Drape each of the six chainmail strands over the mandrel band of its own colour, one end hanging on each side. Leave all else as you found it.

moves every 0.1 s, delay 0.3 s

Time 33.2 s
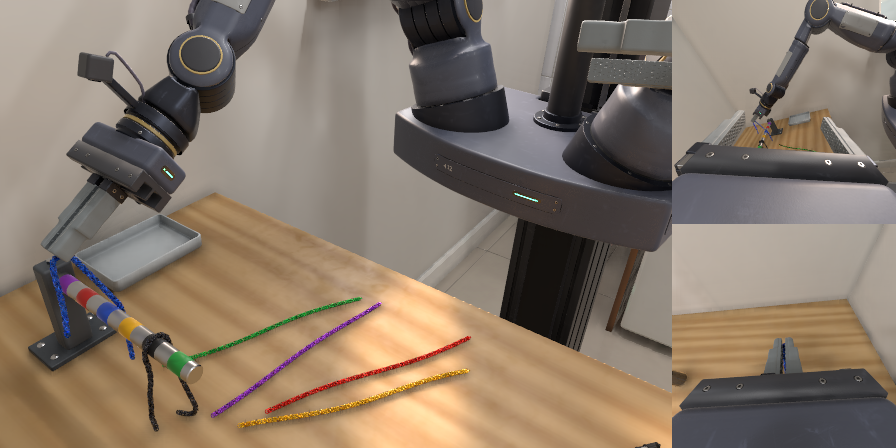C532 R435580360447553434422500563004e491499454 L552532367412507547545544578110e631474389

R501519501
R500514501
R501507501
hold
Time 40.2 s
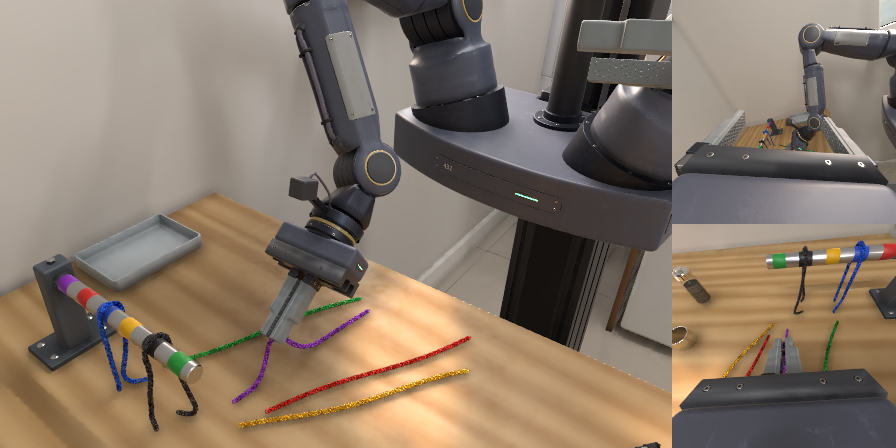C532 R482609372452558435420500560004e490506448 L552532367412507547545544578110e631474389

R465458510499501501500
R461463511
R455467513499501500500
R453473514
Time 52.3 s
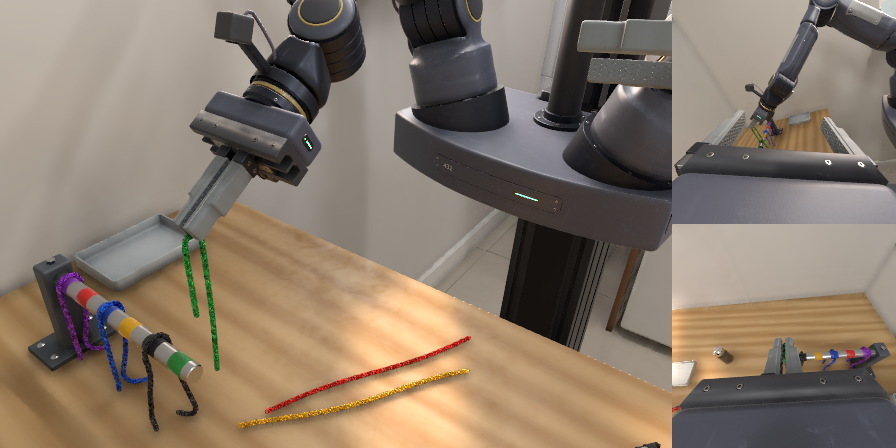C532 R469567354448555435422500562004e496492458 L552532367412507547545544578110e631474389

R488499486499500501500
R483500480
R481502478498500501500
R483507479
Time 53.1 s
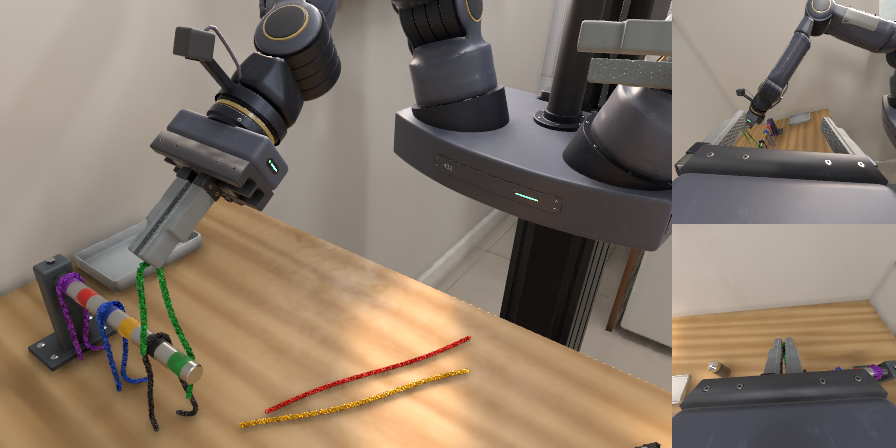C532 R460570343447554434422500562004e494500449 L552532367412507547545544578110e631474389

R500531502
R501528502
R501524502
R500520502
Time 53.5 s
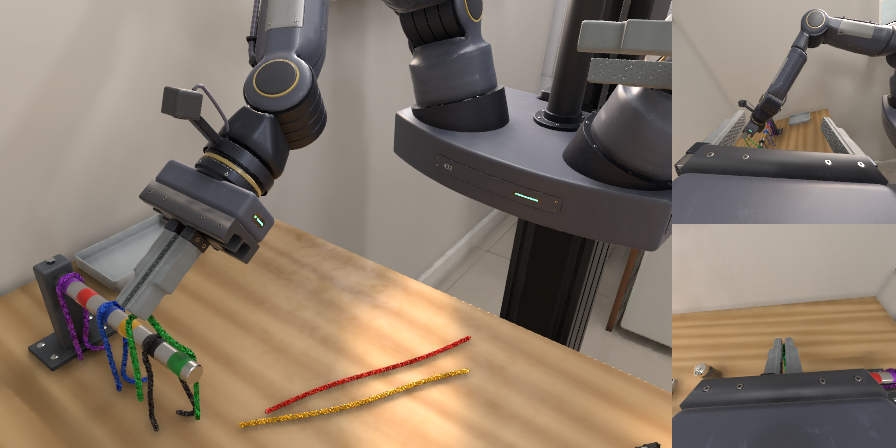C532 R459580341447553434422500562004e492506446 L552532367412507547545544578110e631474389

R500514501
R501506501
hold
R500499502
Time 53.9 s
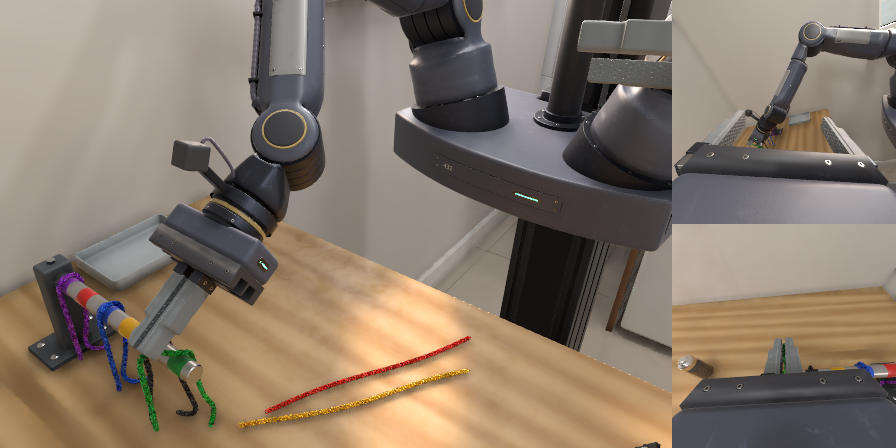C532 R459591341447553434422500562004e490513443 L552532367412507547545544578110e631474389

hold
hold
hold
hold
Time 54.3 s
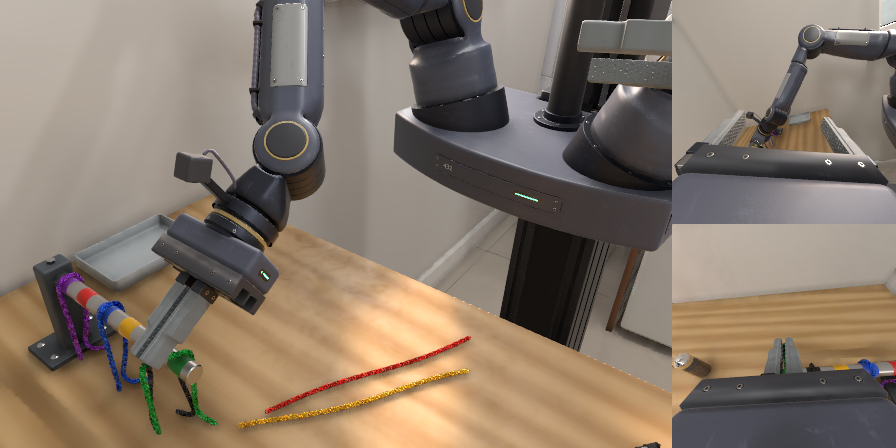C532 R459593341447553433422500562004e489514443 L552532367412507547545544578110e631474389

hold
R501499501500500500528
hold
hold
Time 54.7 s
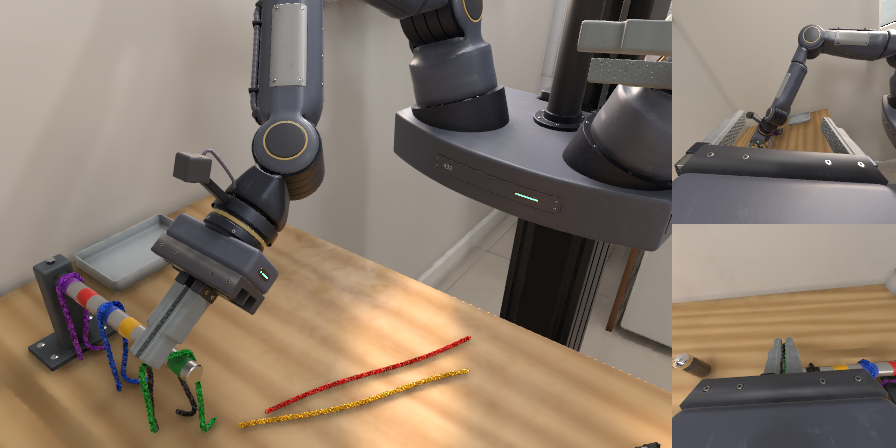C532 R459593341447553433422500562004e489514443 L552532367412507547545544578110e631474389

hold
hold
hold
hold
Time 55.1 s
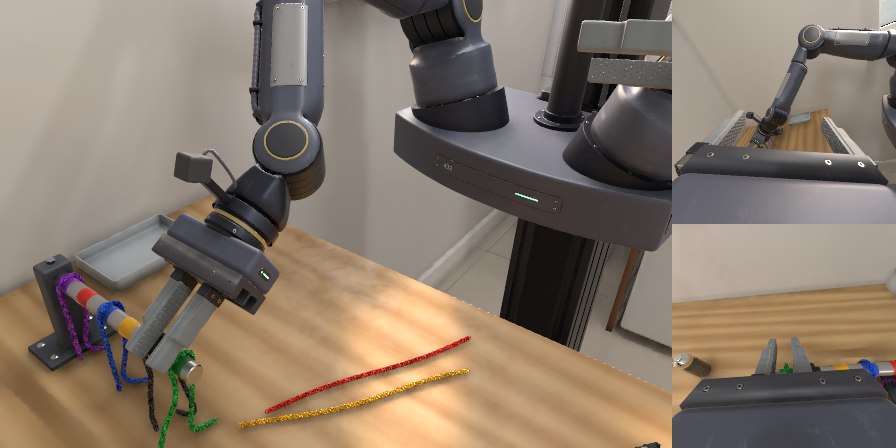C532 R459593341447553434422500562027e489514443 L552532367412507547545544578110e631474389

hold
hold
hold
R501498503
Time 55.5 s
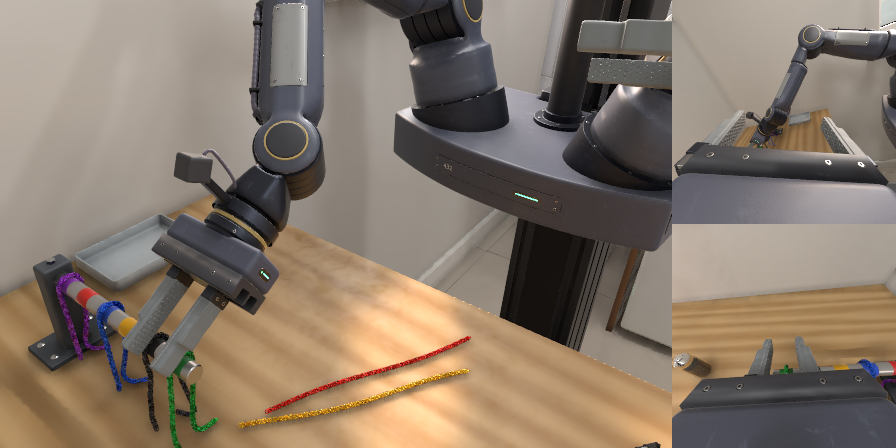C532 R459593341447553434422500562032e489514443 L552532367412507547545544578110e631474389

R509492510500501500500
R518486518501503499500
R530485524501508498500
R537491527501513498500
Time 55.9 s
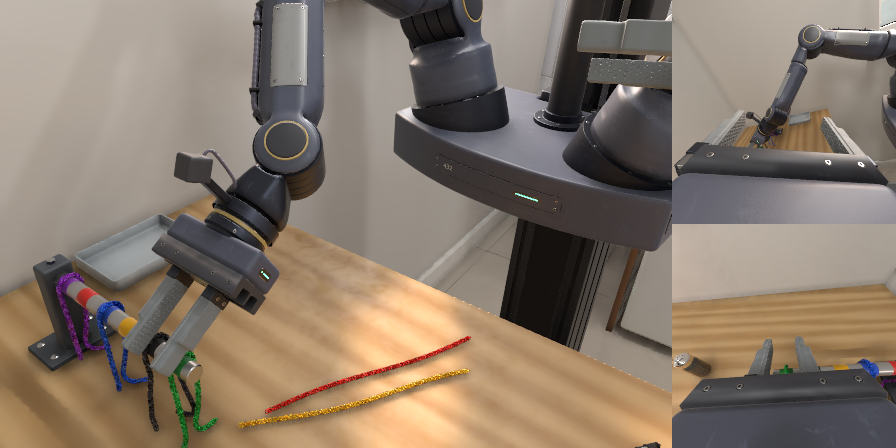C532 R459593341447553434422500562032e489514443 L552532367412507547545544578110e631474389

R542504528501515499500e522488489
R541515527502513499500
R541526525502510499500
R539531523501507499500
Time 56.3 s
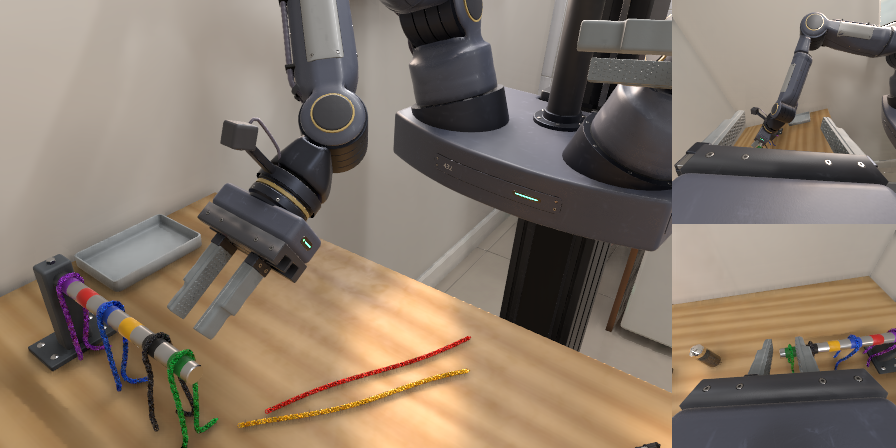C532 R472588351440555441430501571032e495505444 L552532367412507547545544578110e631474389

R537534521501506499500
R539535521501505499500
R538533521501504499500
R536532521501504499500
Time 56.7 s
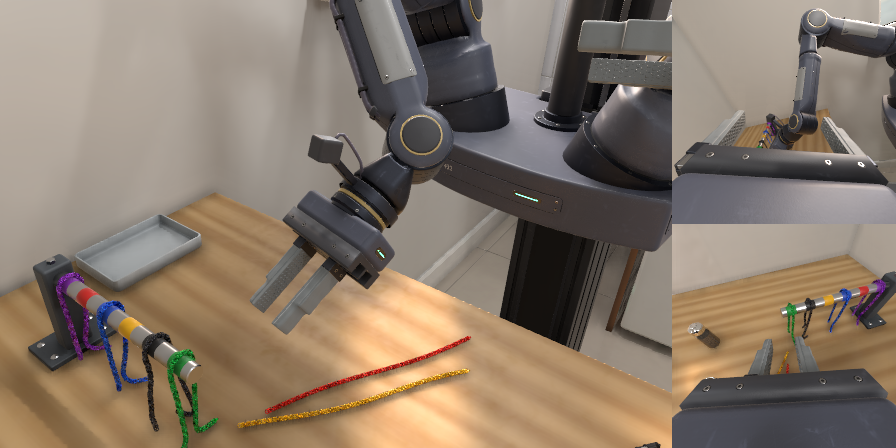C532 R488599361434556450440500580032e502509436 L552532367412507547545544578110e631474389

R531528518501504499500
R522520513500503499500
R511510507
R504503504
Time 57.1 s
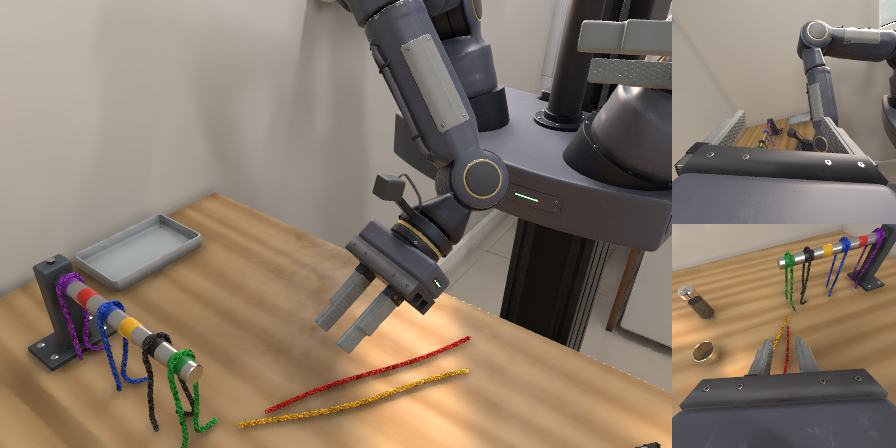C532 R503613369432558455445500583032e509518427 L552532367412507547545544578110e631474389

R500499501
hold
R499500500
R496507499
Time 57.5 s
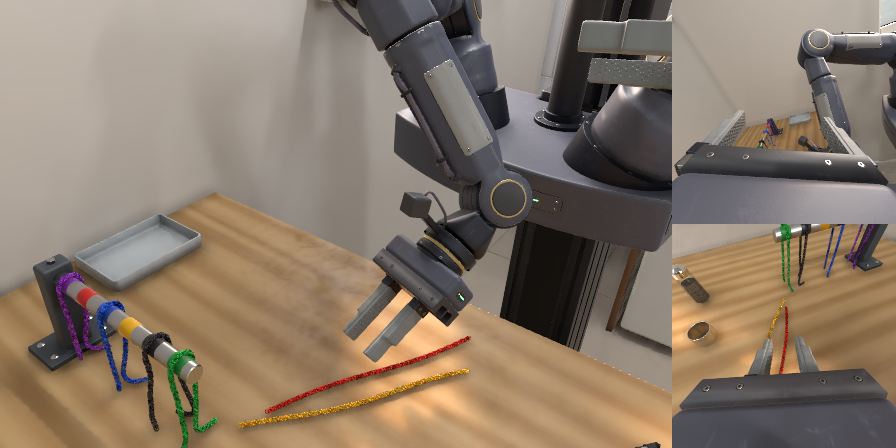C532 R508617371432559456446500584032e510520426 L552532367412507547545544578110e631474389

R492514496
R489519494
R488519494
R490515496
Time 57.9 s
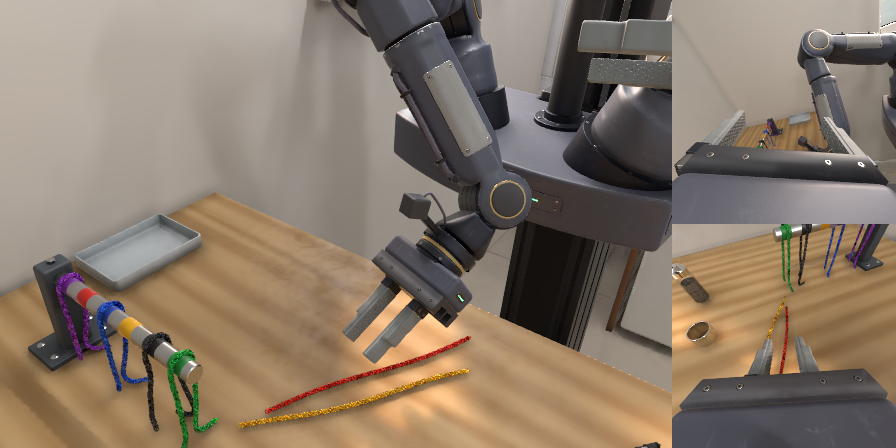C532 R507619370432559456446500584032e510523425 L552532367412507547545544578110e631474389

R494510498
R497504499
R499501500500500500500
hold
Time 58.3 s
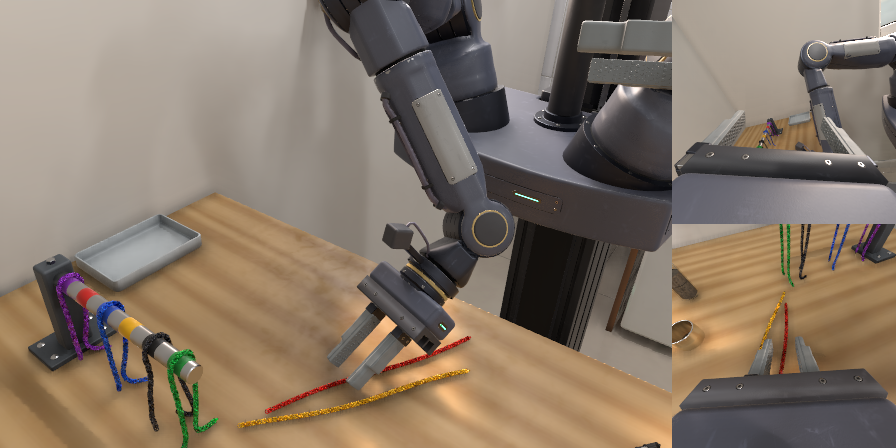C532 R502626368432559457446500584032e509528424 L552532367412507547545544578110e631474389

hold
R500499502500500500468
hold
hold
hold
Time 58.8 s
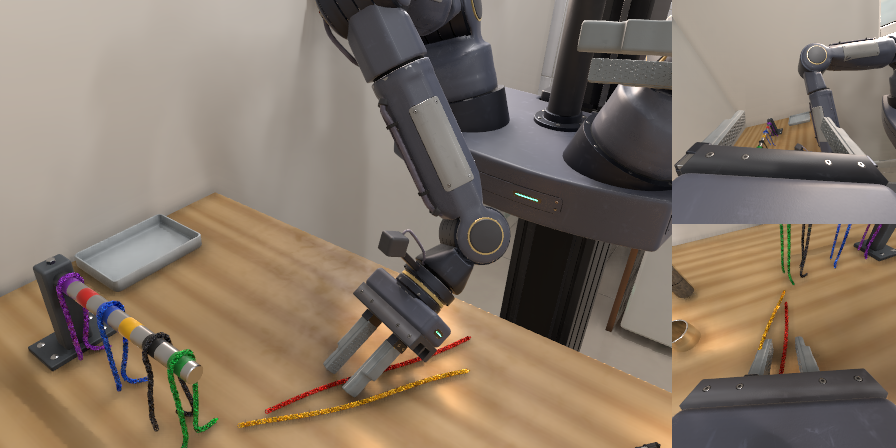C532 R502627367432559457446500584032e509528424 L552532367412507547545544578110e631474389

hold
hold
R500497501500499500500
R500487500500497500500
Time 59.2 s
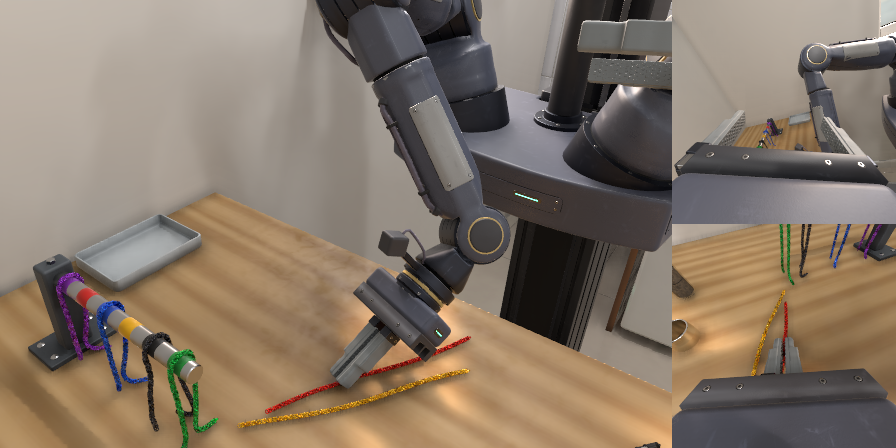C532 R502627368432559457446500584004e509528424 L552532367412507547545544578110e631474389

R500474501500495500500
R498461501500492500500
R496452502500490500500
R490448503500490500500
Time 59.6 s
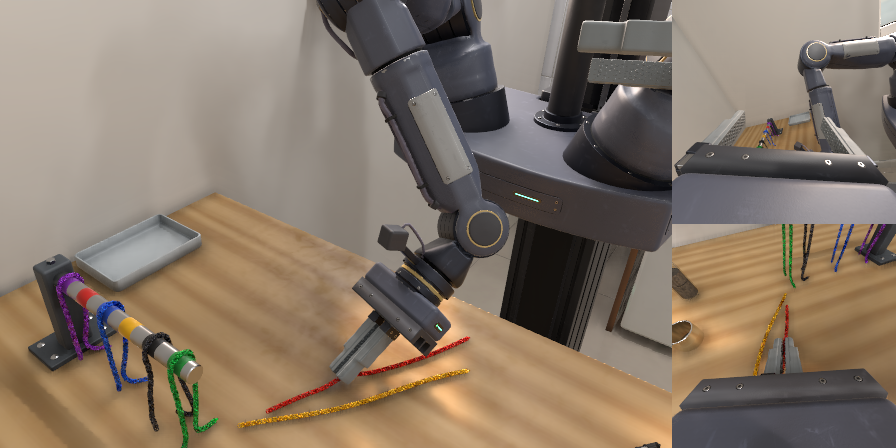C532 R502622367433559454443500582004e507524426 L552532367412507547545544578110e631474389

R485448503500490500500
R478451504499491500500
R472454506499492500500
R465460508499494500500
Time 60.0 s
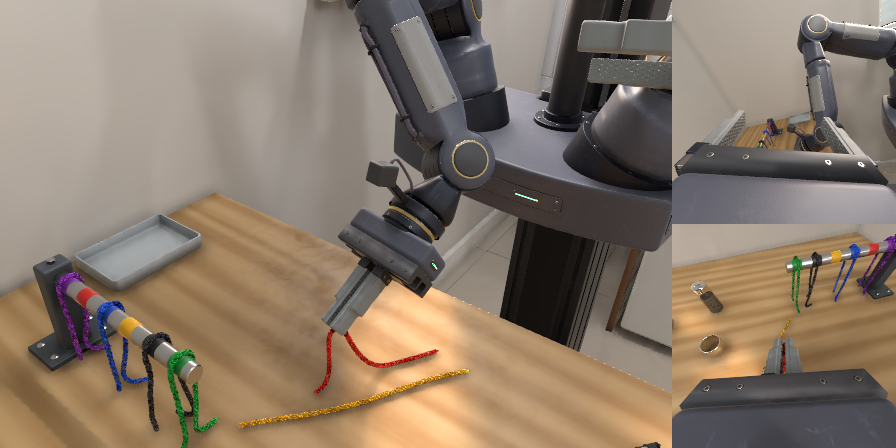C532 R498602368441559445432500573004e502506438 L552532367412507547545544578110e631474389

R460464509500495501500
R456472510500496501500
R452475510499497501500
R450479510
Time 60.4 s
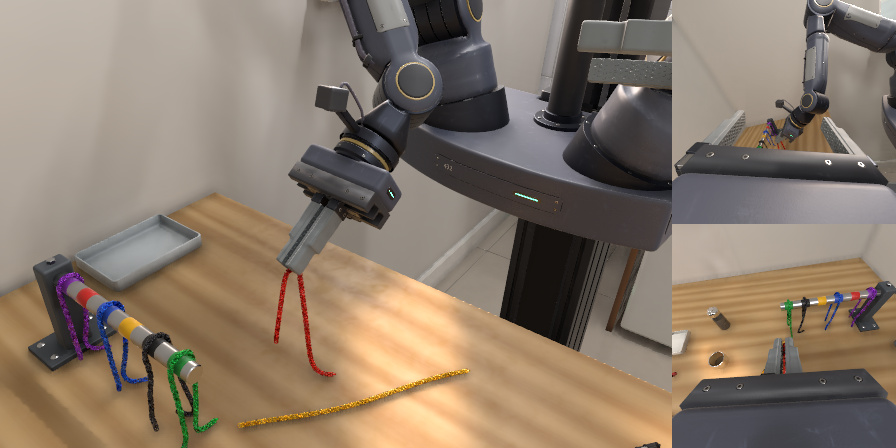C532 R485585370446558439425500567004e496493456 L552532367412507547545544578110e631474389

R449481511499499500500e494492525
R449483511499499500500
R449483511499499501500
R453484510499499501500
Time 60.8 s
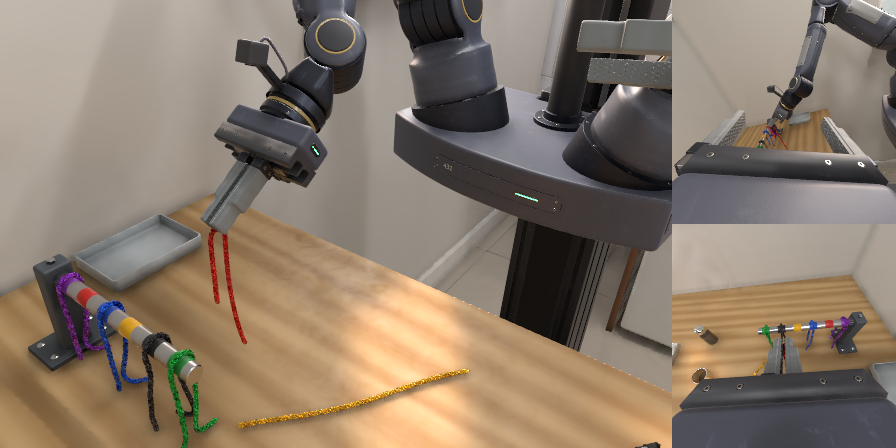C532 R465576374447557437423500564004e492489468 L552532367412507547545544578110e631474389

R456484509499499501500
R465487508
R475490506
R487494504
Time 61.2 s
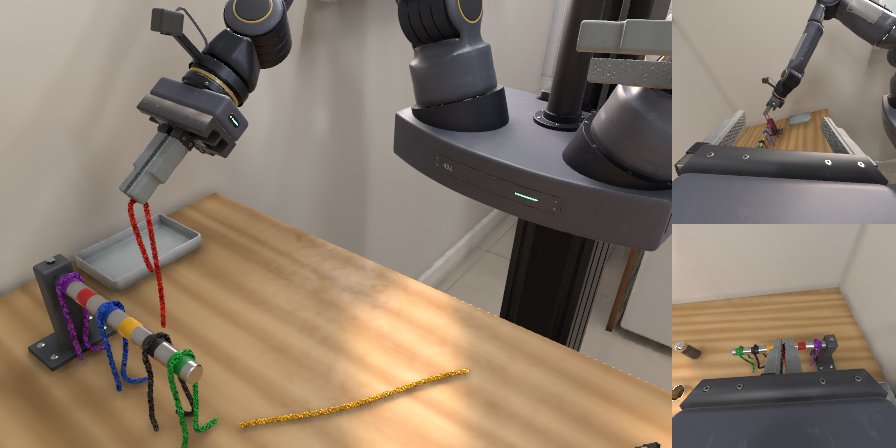C532 R445570378448556436422500563004e490488475 L552532367412507547545544578110e631474389

hold
hold
hold
hold
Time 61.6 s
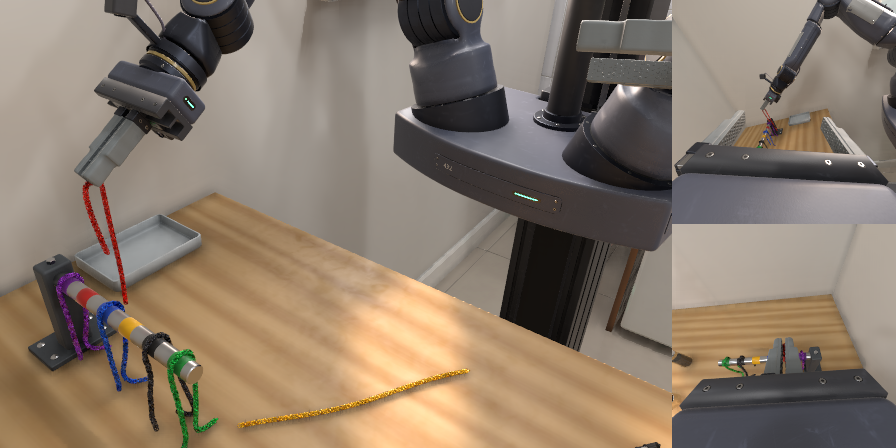C532 R438567379448556436422500563004e490487476 L552532367412507547545544578110e631474389

R501500501500499500500
hold
hold
R494499493499500500500
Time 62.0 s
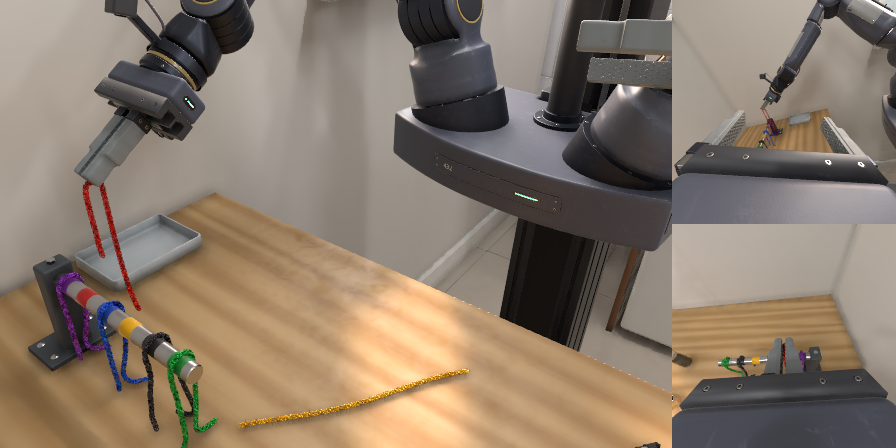C532 R438567379448556435422500563004e490487476 L552532367412507547545544578110e631474389

R488499485499500501500
R483500479499500501500
R482501477498500501500
R483507479498500501500
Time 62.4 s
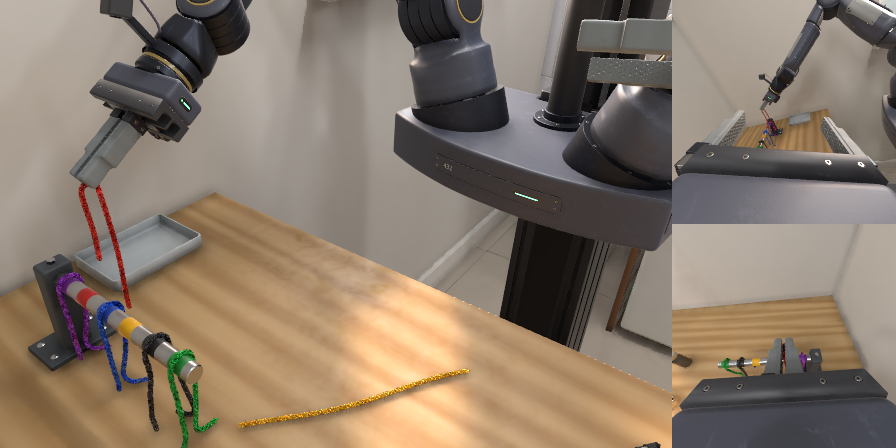C532 R435567376448555435422500562004e490489473 L552532367412507547545544578110e631474389

R486515483
R492523490499500501500
R496529496
R499531501
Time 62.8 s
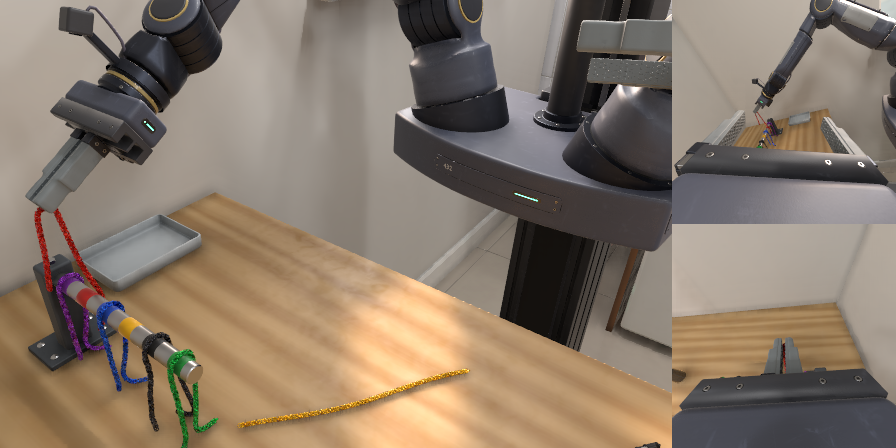C532 R428571367448554434422500562004e487495465 L552532367412507547545544578110e631474389

R501531502
R502528501
R501525501
R501519501
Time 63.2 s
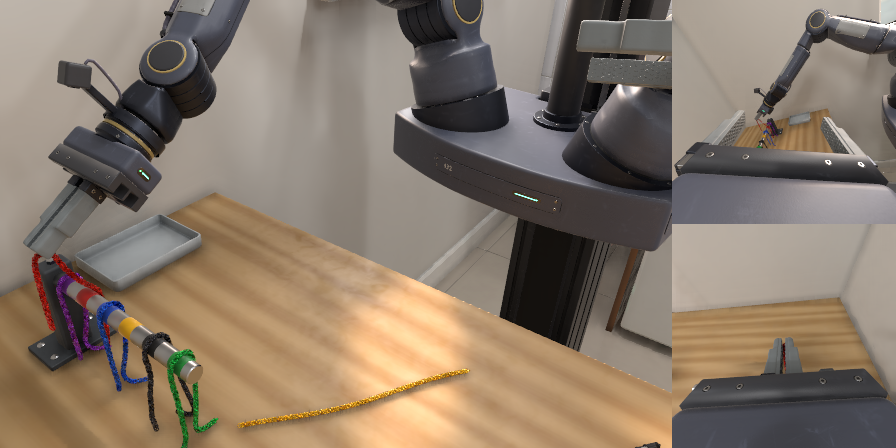C532 R427584366447553434422500562004e478507466 L552532367412507547545544578110e631474389

R501514502
hold
R501502501
hold
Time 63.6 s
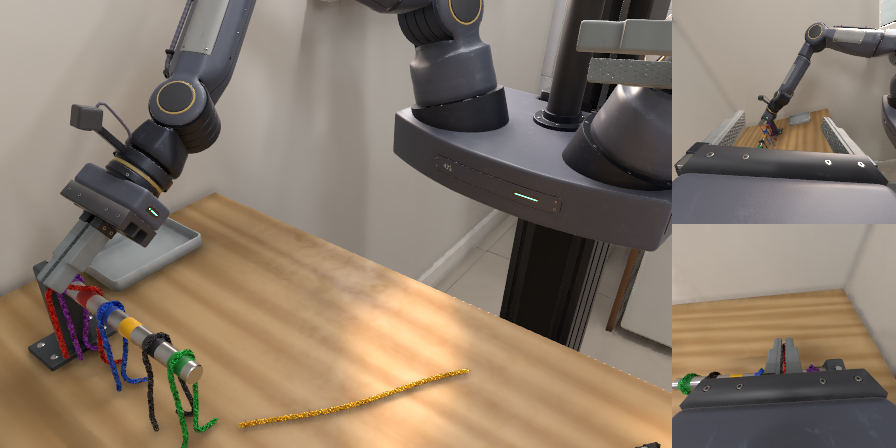C532 R427592366447553433422500562004e474514466 L552532367412507547545544578110e631474389

hold
hold
hold
hold
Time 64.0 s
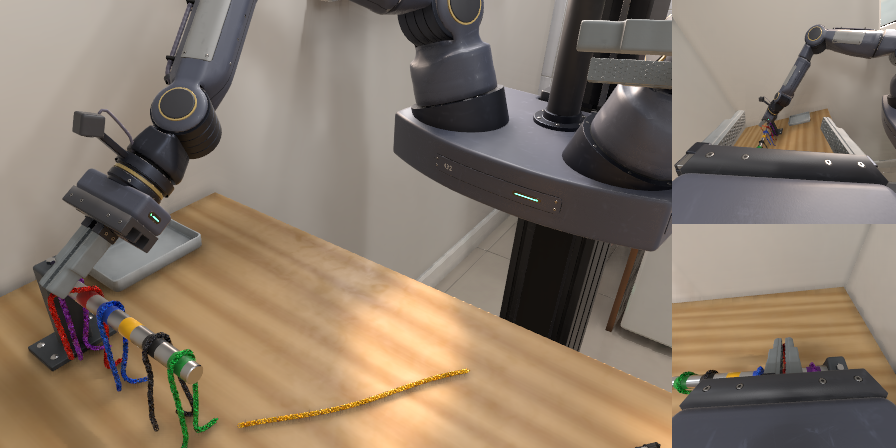C532 R428593366447553433422500562004e473515466 L552532367412507547545544578110e631474389

hold
hold
R500499501500500500528
hold
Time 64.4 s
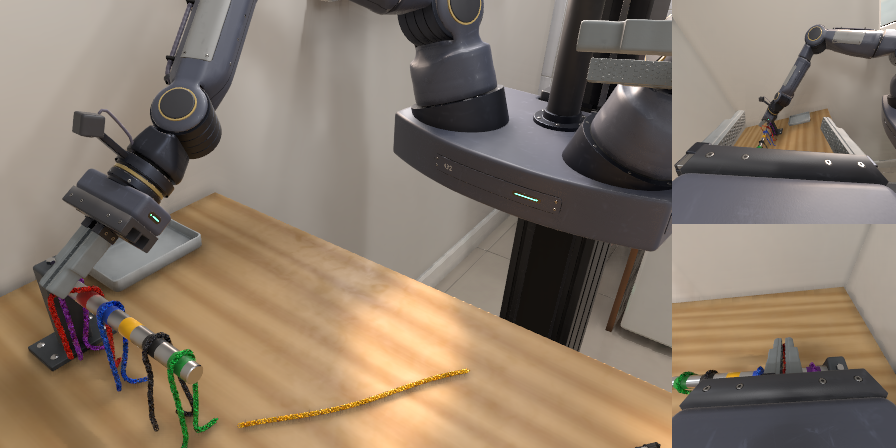C532 R428593366447553433422500562004e473515466 L552532367412507547545544578110e631474389

hold
hold
hold
hold
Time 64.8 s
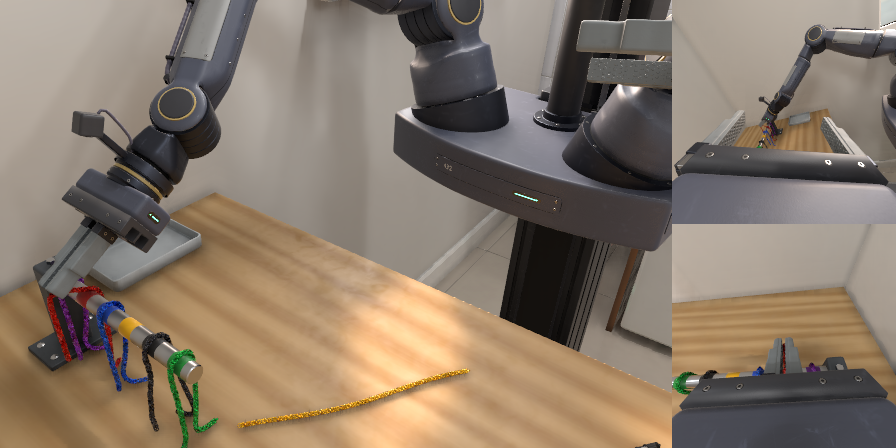C532 R427593366447553434422500562011e473515466 L552532367412507547545544578110e631474389

hold
hold
hold
hold
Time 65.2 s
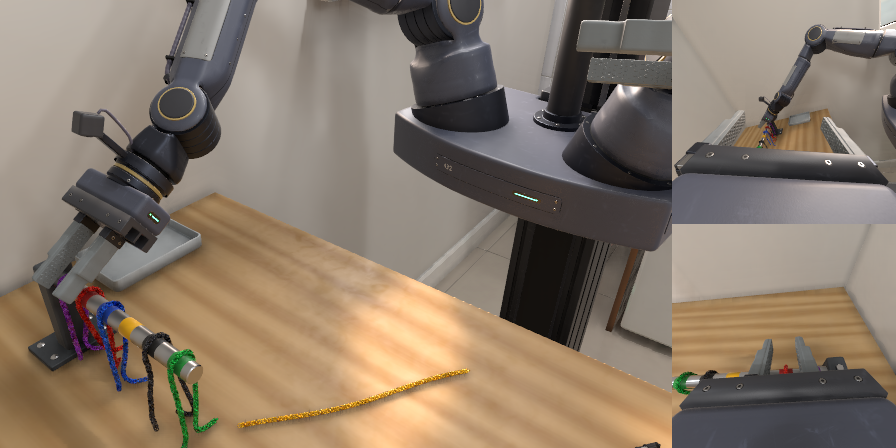C532 R427593366447553434422500562032e473515466 L552532367412507547545544578110e631474389

R511492507500501500500
R523486512501502499500e511477503
R536484512501507499500e517473496
R543489509501513499500
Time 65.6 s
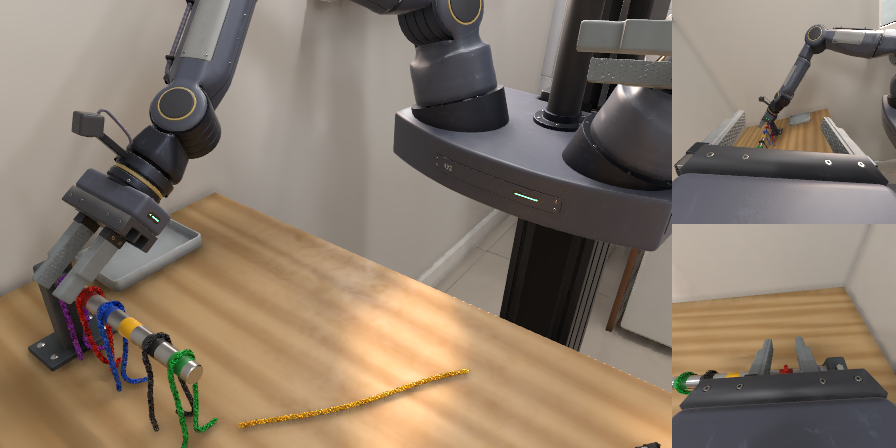C532 R428593366447553434422500562032e473515466 L552532367412507547545544578110e631474389

R547496506502517499500
R546502504502518499500
R548510499501515499500
R547516496501512499500
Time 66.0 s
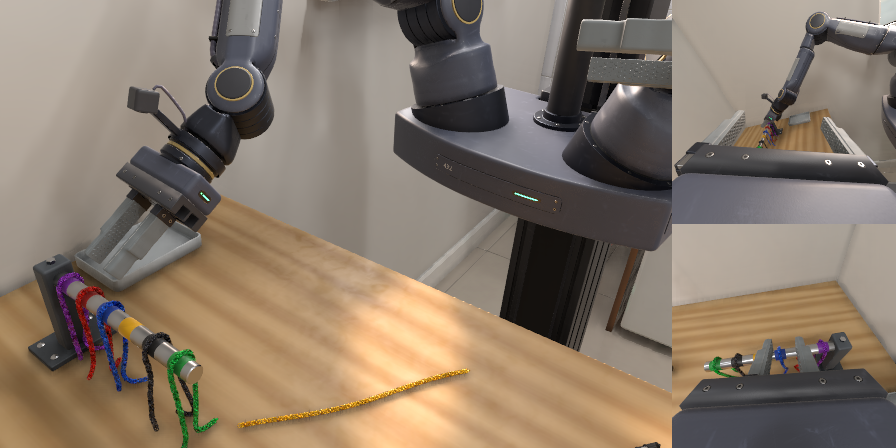C532 R445588371439555443432500574032e481504463 L552532367412507547545544578110e631474389

R548522492501509499500
R545524491500506500500
R545526490500505500500
R545526490500505500500
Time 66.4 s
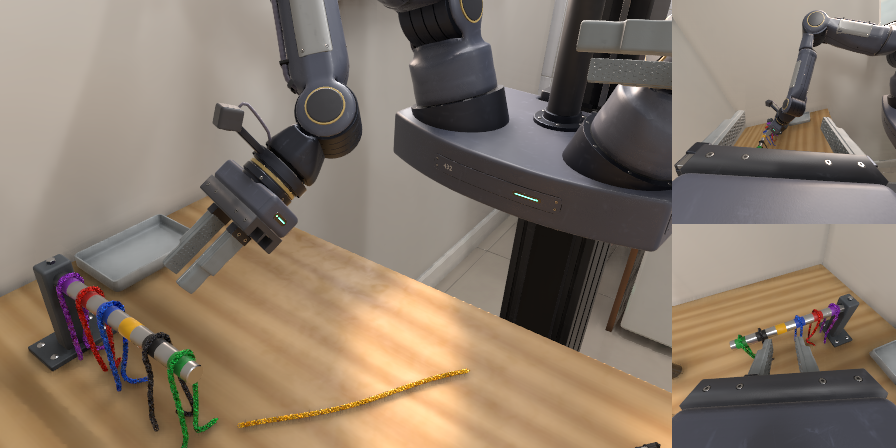C532 R462592369431556455445500584032e487505453 L552532367412507547545544578110e631474389

R544525490500505500500
R545526490500505500500
R544524491500505500500
R543524491500505499500
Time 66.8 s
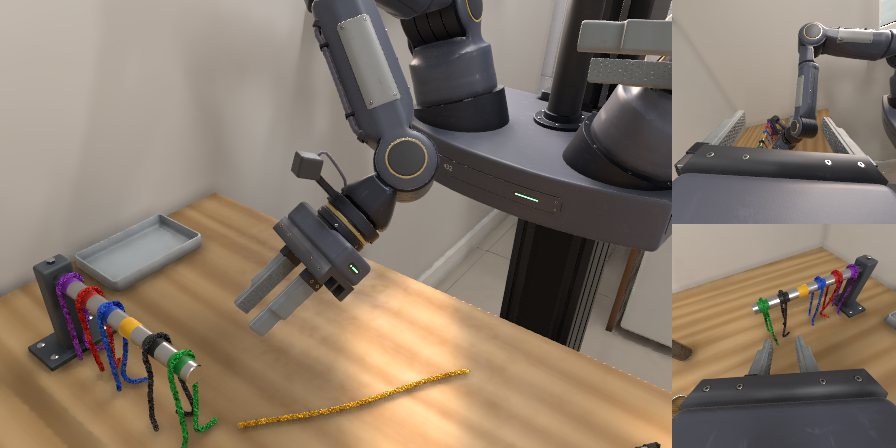C532 R483605364427557461453500588032e497516435 L552532367412507547545544578110e631474389

R535520493500504499500
R525515495500503500500
R515508498
R505502500 L500499502
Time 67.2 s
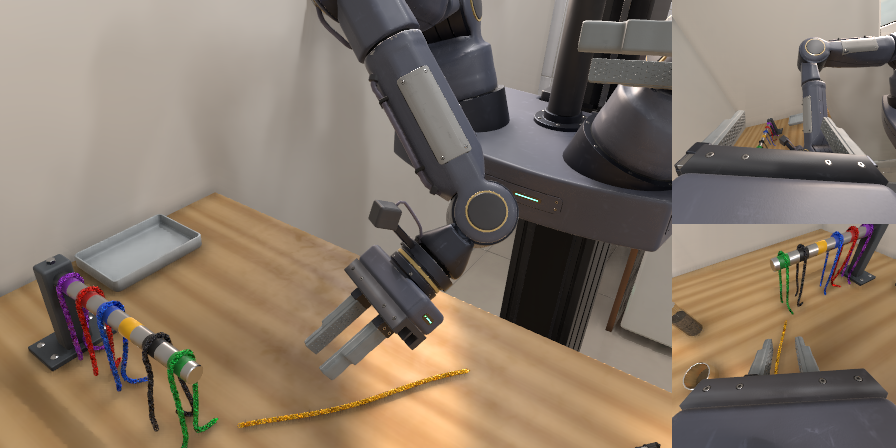C532 R500615360425557466459500591032e508527424 L552532367412507547545544578110e631474389

hold
hold
hold
hold
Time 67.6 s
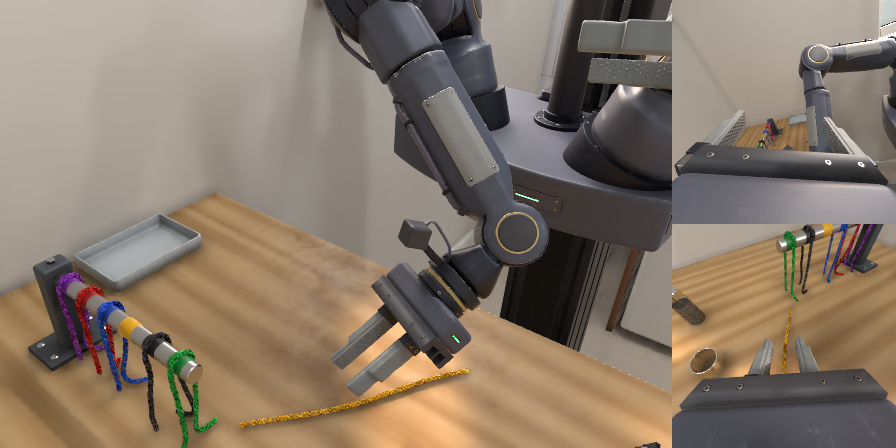C532 R503617359425557468460500592032e511529422 L552532367412507547545544578110e631474389

R500498500
hold
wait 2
R495507500
R490514498500499500500
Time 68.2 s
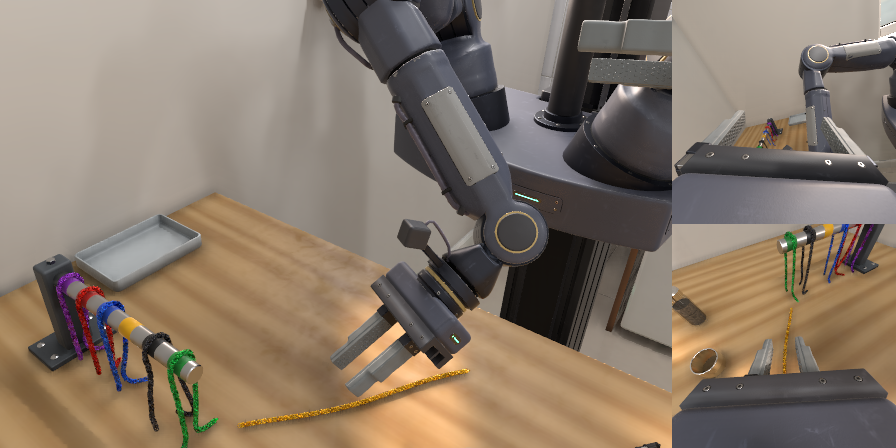C532 R503617359425557467460500592032e511529422 L552532367412507547545544578110e631474389

R487519496
R488519496
R491515497
R494511498
R496505500
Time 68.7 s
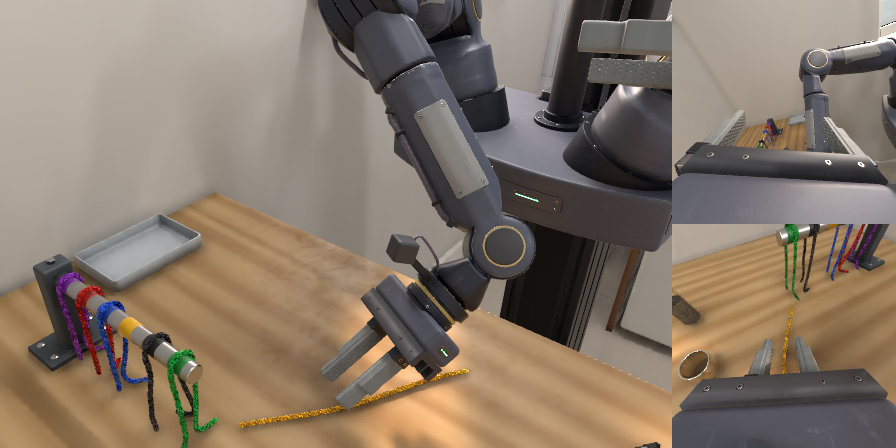C532 R500622358425557467460500591032e510533422 L552532367412507547545544578110e631474389

hold
hold
R500499501
R500499501500499500468
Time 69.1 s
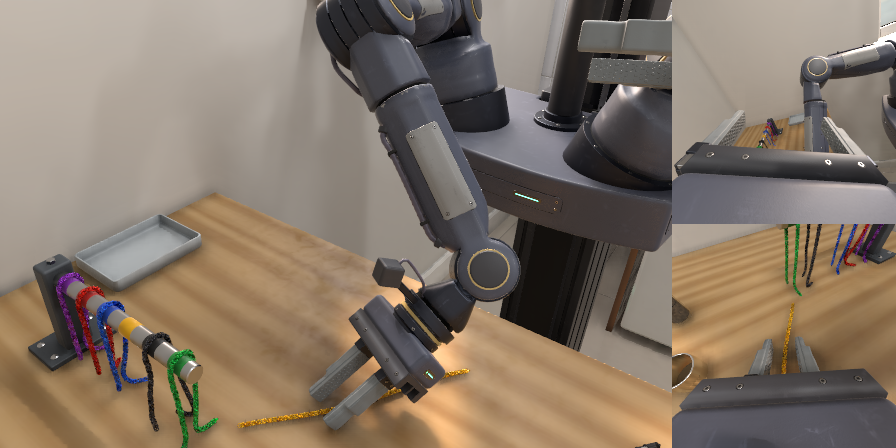C532 R497627357425557467459500591032e510537421 L552532367412507547545544578110e631474389

hold
R500499501
hold
hold
hold
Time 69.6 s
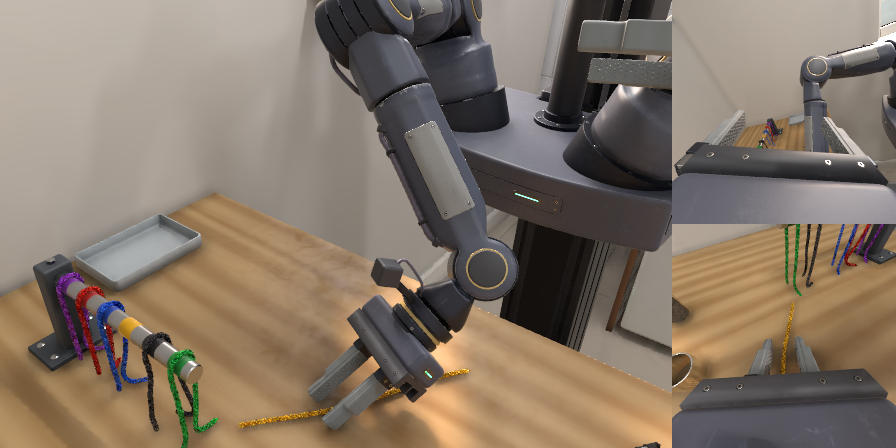C532 R497627357425557466459500591032e509537421 L552532367412507547545544578110e631474389

R500497501
R500486501499496500500
R500471501499492500500
R497457501500488500500
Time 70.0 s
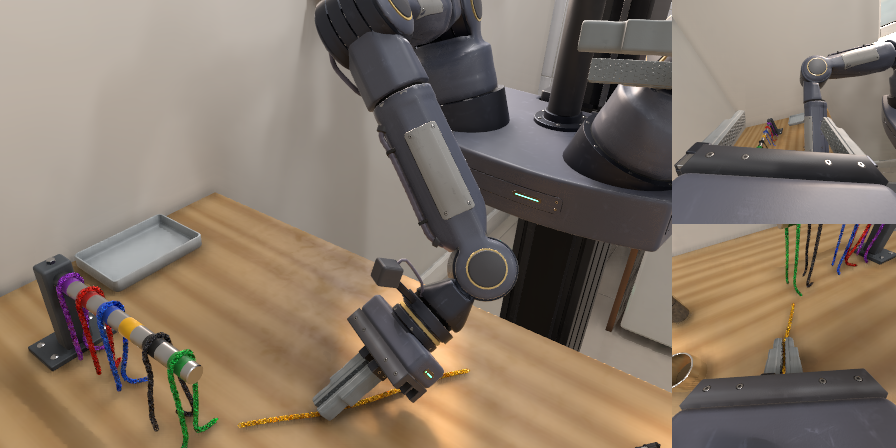C532 R497627357425557466459500591004e510537421 L552532367412507547545544578110e631474389

R495449502500486500500
R490445503500485500500
R484446505500485500500
R477447506500486500500
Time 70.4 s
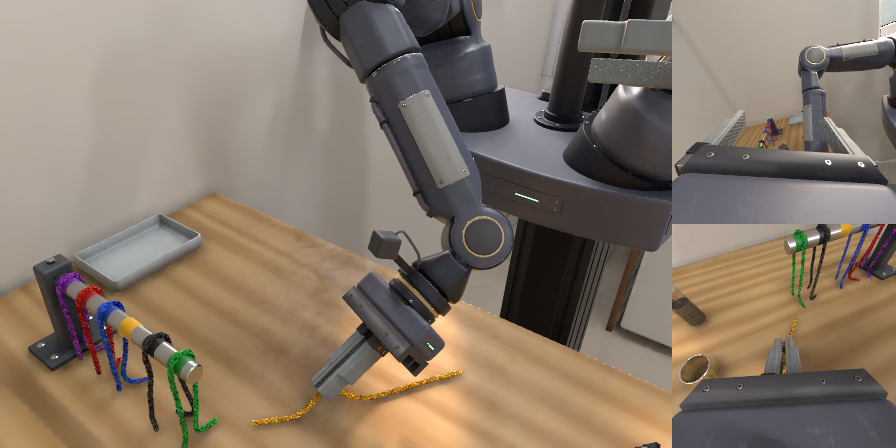C532 R496614356430557457447500585004e504522428 L552532367412507547545544578110e631474389

R472451508499488500500
R466456509499491500500
R460460511499492500500
R456467512500494500500
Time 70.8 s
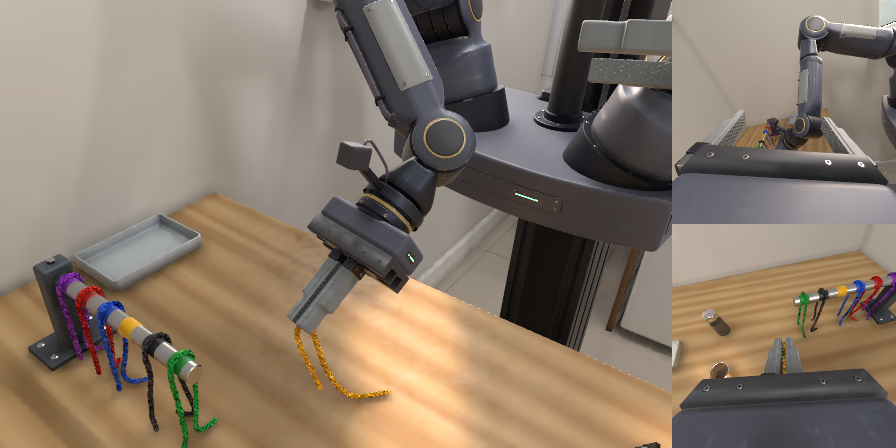C532 R491594358439557445432500574004e497508440 L552532367412507547545544578110e631474389

R452470513500496501500
R453474512499497501500
R456477511
R464482510499498500500
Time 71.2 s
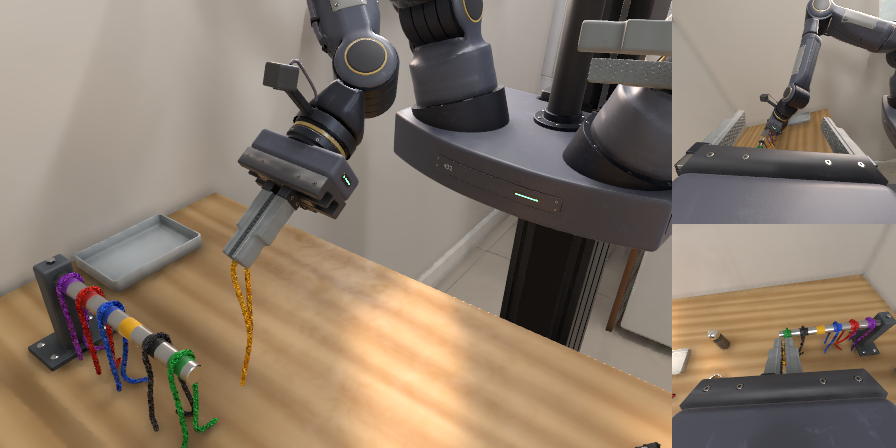C532 R475578362446556437424500565004e491496458 L552532367412507547545544578110e631474389

R474486508
R487493505
hold
hold
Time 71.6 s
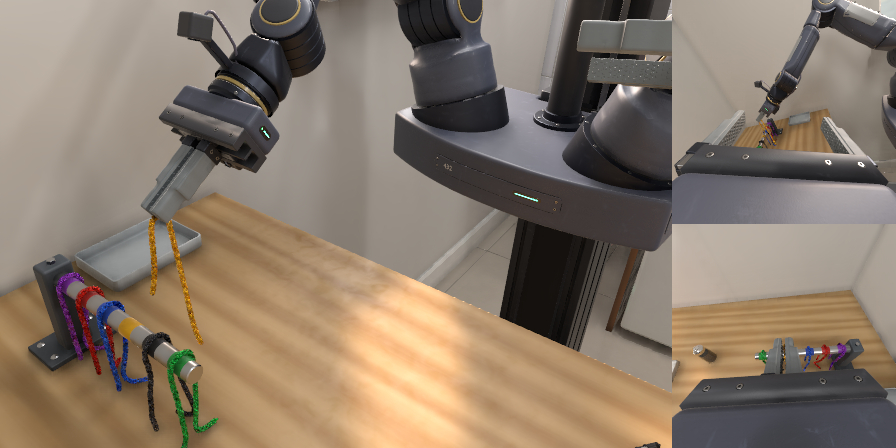C532 R457569366448556435422500563004e488492469 L552532367412507547545544578110e631474389

hold
hold
hold
R502500501
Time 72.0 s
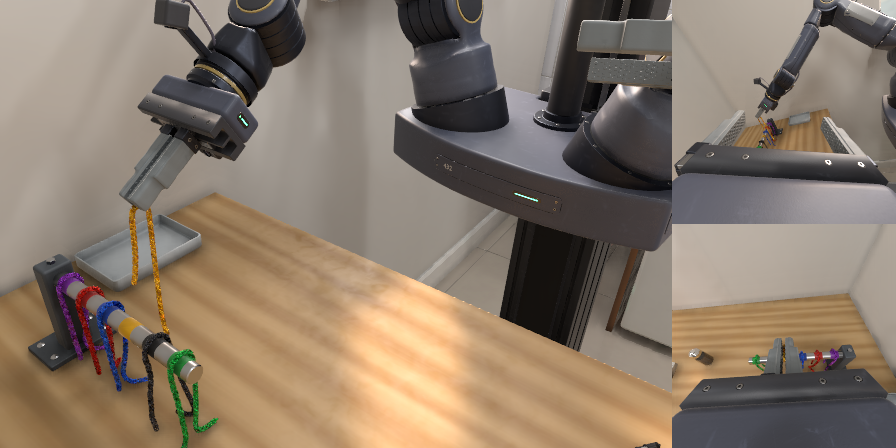C532 R453567367448555435422501562004e488492471 L552532367412507547545544578110e631474389

hold
hold
hold
hold
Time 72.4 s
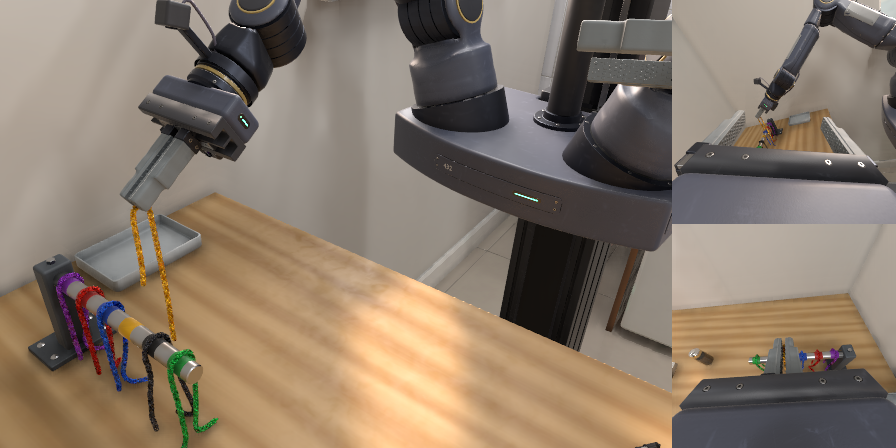C532 R454567367448555435422500562004e488492471 L552532367412507547545544578110e631474389

hold
R494499494
R488499486500500501500
R483500479499500501500
